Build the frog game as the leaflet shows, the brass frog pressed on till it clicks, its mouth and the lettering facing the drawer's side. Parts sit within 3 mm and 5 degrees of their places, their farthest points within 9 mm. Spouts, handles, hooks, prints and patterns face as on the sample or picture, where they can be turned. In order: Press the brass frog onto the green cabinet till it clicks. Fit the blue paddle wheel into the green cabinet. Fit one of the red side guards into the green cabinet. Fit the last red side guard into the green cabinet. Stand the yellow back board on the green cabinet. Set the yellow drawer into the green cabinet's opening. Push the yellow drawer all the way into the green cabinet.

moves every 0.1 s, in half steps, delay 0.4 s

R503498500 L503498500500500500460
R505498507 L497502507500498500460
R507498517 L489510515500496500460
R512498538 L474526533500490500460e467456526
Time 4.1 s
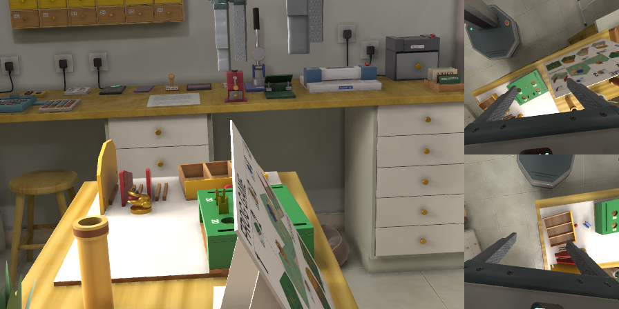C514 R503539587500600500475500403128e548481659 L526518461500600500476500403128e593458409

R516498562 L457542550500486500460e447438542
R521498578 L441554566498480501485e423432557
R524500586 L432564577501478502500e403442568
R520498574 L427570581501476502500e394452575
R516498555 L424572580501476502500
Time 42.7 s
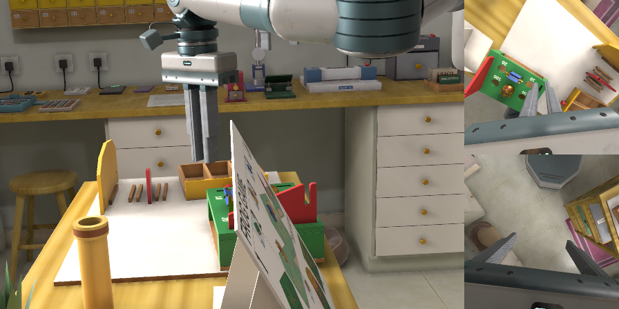C514 R533539673500600500442500418128e603482720 L488568513502600499424502565018e544505450

L431520610501442502500e404400645
L433520606501444502500e415424647
L438520600501448502500e427444644
L450516579502458503500e447458620
L466510556502472503500
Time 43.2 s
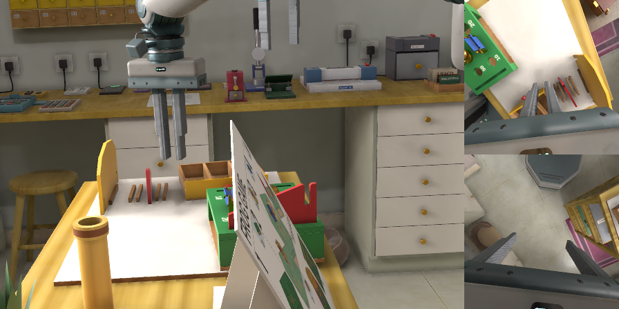C514 R533539673500600500442500418128e603482720 L473573537501600499404501527018e520479472

L482504530502484503500
L494500512501494502500
hold
hold
hold
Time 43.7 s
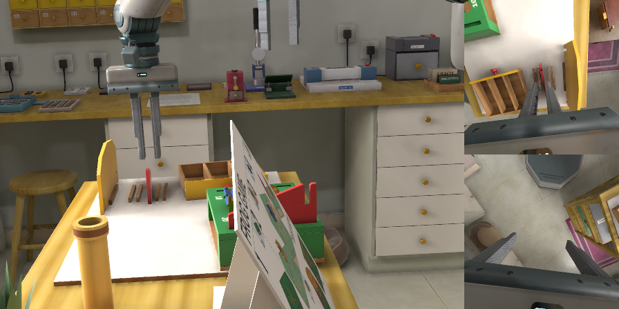C514 R533539673500600500442500418128e603481720 L460577556501600500400501492018e507466499

L503506500
L503516500
L503536500500500503500
L501550502e485514530
L501556502e482512540
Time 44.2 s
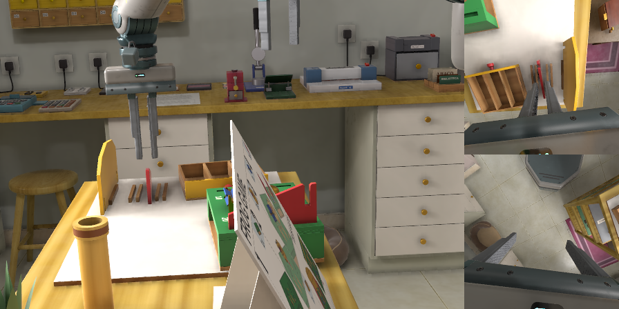C514 R533539673500600500442500418128e603481720 L459578557500600500401500489018e506466501

L503552500e482514540
L503540500e486514529
L504530499
L502514499
L502506499500500500500
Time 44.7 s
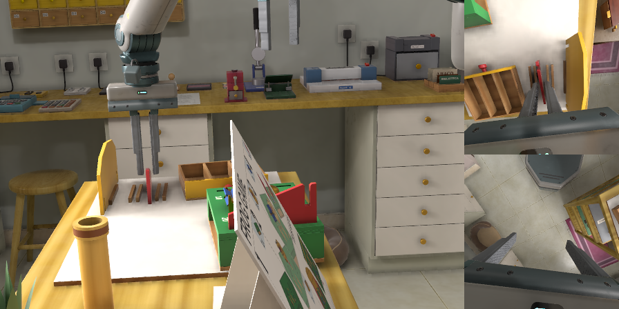C514 R533539673500600500442500418128e603481720 L459588558500600500401500489018e503468506

hold
L503498500
hold
L503496500500500500483
hold
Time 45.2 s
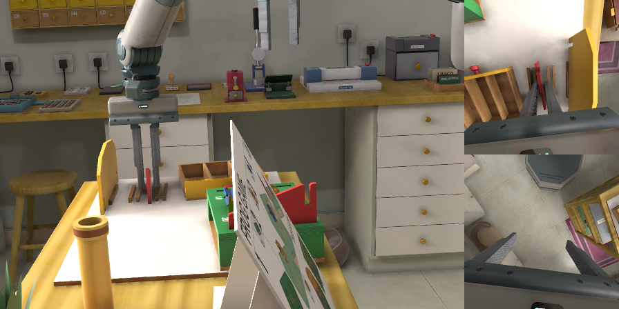C514 R533539673500600500442500418128e603481720 L459592557500600500401500489018e502470508

hold
hold
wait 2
L503482500
L506466498500496500500
L523444484498480501500
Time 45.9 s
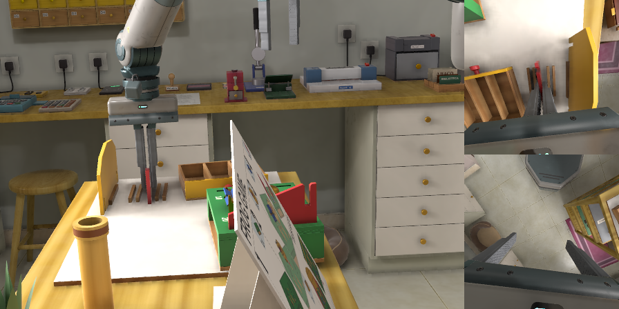C514 R533539673500600500442500418128e603481720 L459592557500600500401500489006e502470508

L546432465496462501500
L571434445492438503500
L591442431490422502500
L603456420488412504500
L607466415488408504500
L608474414489406505500
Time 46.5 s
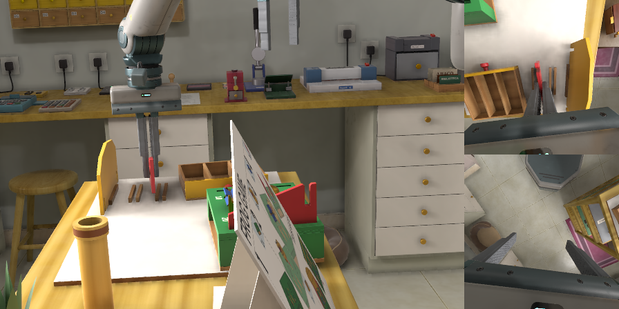C514 R533539673500600500442500418128e603481720 L463584554499600499403499476006e507462500

L610478413489404508500e552458449
L610480413488404511500e552456456
L610484413488404511500e551458462
L605490419489408512500
L595500426489418512500
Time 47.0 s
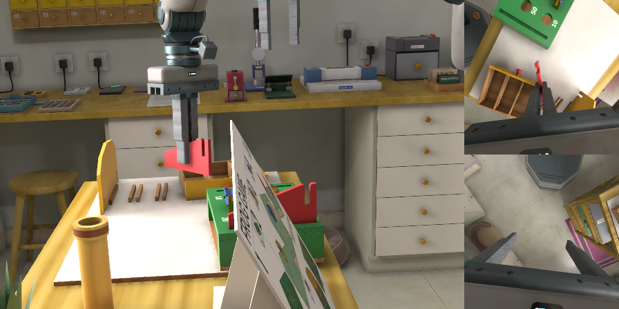C514 R533539673500600500442500418128e603482720 L482576539498600492432493427006e516453488

L570510443491438509500
L547516462493460505500
L523512481497480502500
L511506492
hold
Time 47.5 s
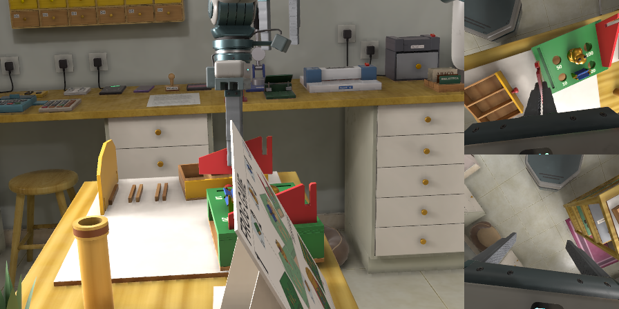C514 R533539673500600500442500418128e603482720 L504573521498599484494484402006e528445478

hold
hold
L502500499
L500500497499500498500
L500502497
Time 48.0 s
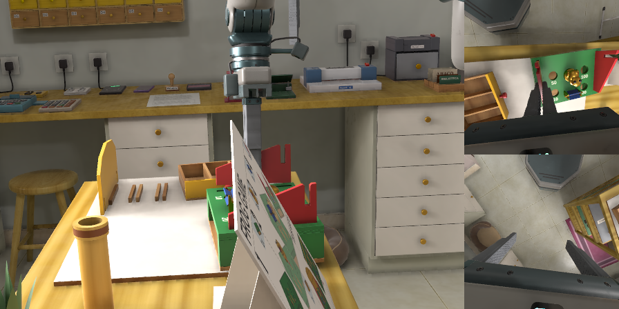C514 R533539673500600500442500418128e603482720 L509576516498598481512481403006e529446477

L502504499
L503506500
L503506500
L503504500
hold
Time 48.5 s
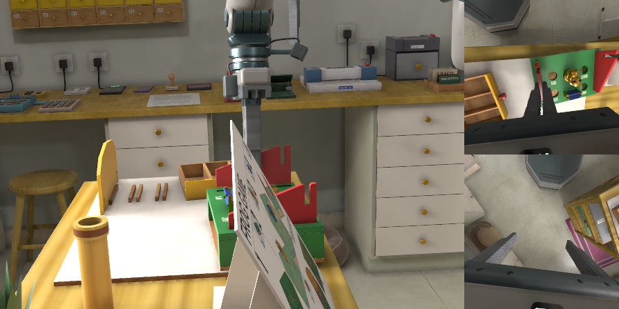C514 R533539673500600500442500418128e603482720 L509577516499598480512480403006e529446477

L504500499
L506500501501500502500
L505500504502500503500
L503500505505502504500
L503502505515502504500
L503502500525500504500
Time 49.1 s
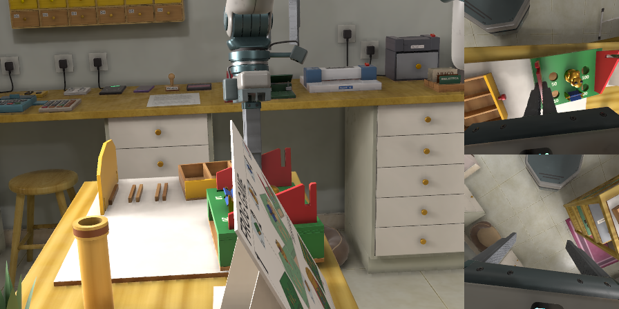C514 R533539673500600500442500418128e603482720 L509578516500598480512480403006e528447477

L503508498529500504500
L503512498527500503500
L503512498517500503500
hold
hold
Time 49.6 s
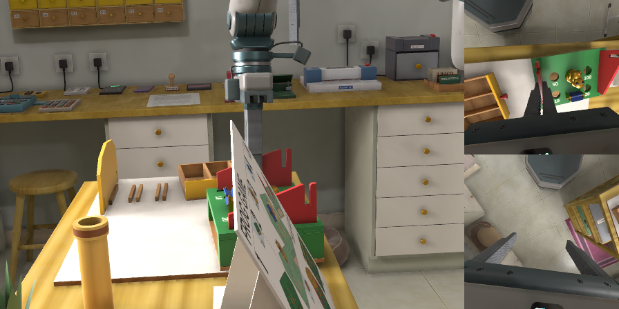C514 R533539673500600500442500418128e603482720 L509578516497599490512490401006e534447471

L504506502501500502500
hold
hold
L503508500502500499500
L503510500
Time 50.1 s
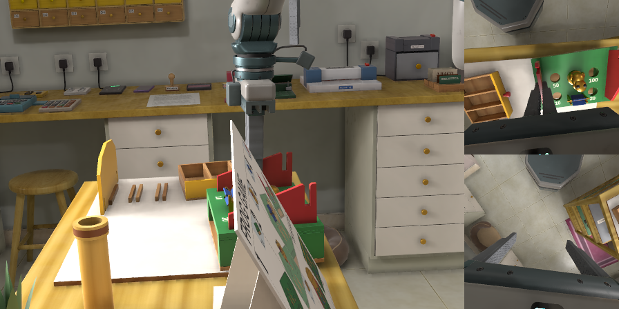C514 R533539673500600500442500418128e603482720 L509579516497600499512499401006e537446468

L503516500502500496500
L503518500501500494500
L503518500
hold
hold
L503518500
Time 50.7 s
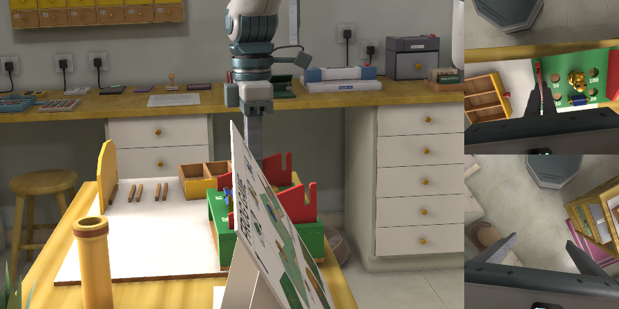C514 R533539673500600500442500418128e603482720 L509579516499600500511500401006e536447469

hold
L503516500
L503508500
L503500500500500500512
L503498500
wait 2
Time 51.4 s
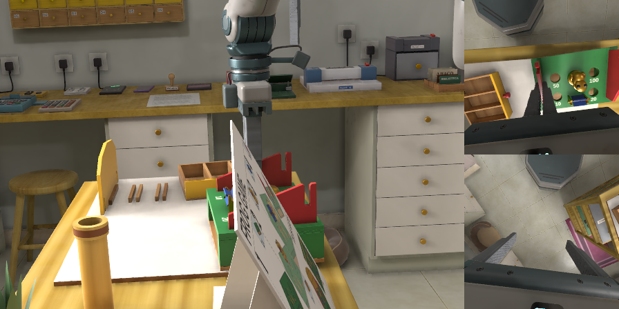C514 R534539673500600500442500418128e603482720 L509580516500600499512499401006e536447469

L506492501
L503482500
L503466500
L500440500
L503420500
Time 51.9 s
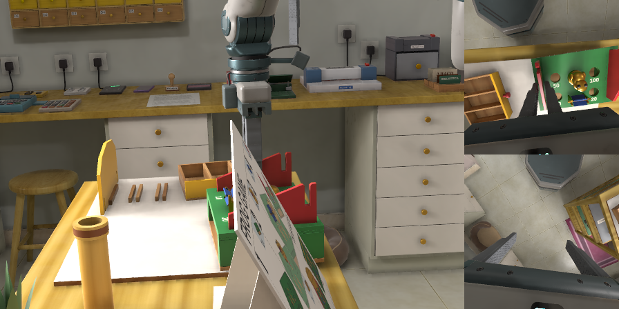C514 R533539673500600500442500418128e603482720 L509580516500600499511499401018e536447469

L501418502500502500500
L495432506500506500500
L471456518500522500500
L444474532500538500503e472522505
L416488547500558500500e445548509
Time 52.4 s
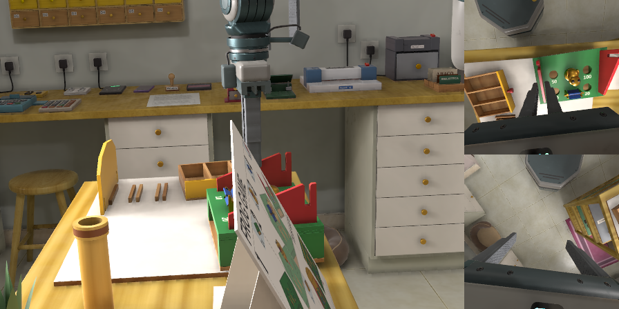C514 R533539673500600500442500418128e603482720 L509569516500600499512499401018e541440470

L399496558500570500500e427568515
L388498564500578500500e418576523
L385500566500580500500e416570537
L385500566503580500500e417556553
L385502566503580500500
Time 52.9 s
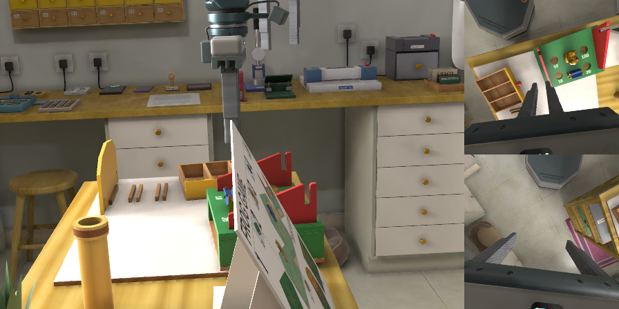C514 R533539673500600500442500418128e603482720 L497562523500600499482499402021e538441471

L383502567501580502500
L382504566501582502500
L382506566502582503500
L382506566502580503500
L388508564502576503500
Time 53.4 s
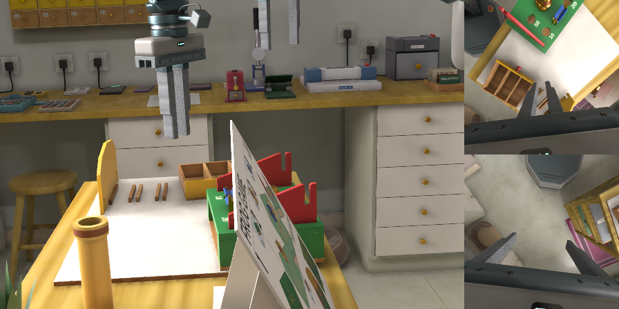C514 R533539673500600500442500418128e603481720 L474562536501600499434500425021e524451479

L398510560502570503500
L423512547502556503500
L447512532501538504500
L473508517500520503500
hold
